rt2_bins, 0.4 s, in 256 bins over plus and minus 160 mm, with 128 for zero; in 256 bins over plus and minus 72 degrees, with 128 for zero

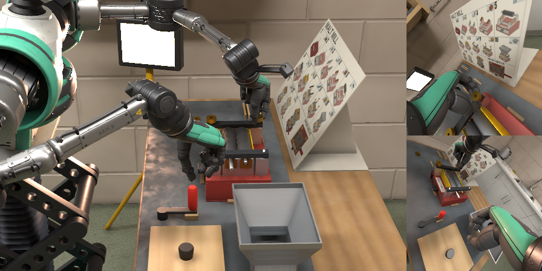R 415 -270 203, 0 0 -100, 82 57 0, 18, tips 15 31 124, 23 63 125, 6 64 125, -10 40 66, -21 39 60. L 571 69 148, 0 -1 -100, -41 -91 1, 18, tips 14 -29 124, 24 -62 126, 6 -62 124, -10 -41 65, -22 -39 59. Base. Camera 385 -1299 858, 3 87 -49, 100 -4 0

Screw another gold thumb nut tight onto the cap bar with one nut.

0 128 128 128 128 128 128 206 128 128 128 128 128 128 128 128 128 128 128 128 128 128 128 129 128 128 127 127 65 250 128 127 128 128 130 127 128 129 128 128 128 126 128 127 126 128 128 128
